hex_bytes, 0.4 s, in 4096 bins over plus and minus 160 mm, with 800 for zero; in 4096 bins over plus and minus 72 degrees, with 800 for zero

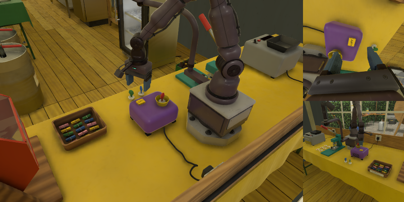R -38 509 734, 0 100 0, -87 0 49, 69. Camera 708, 2 63 78, 100 -3 0

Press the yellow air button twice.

83D8636237FE8027FE000
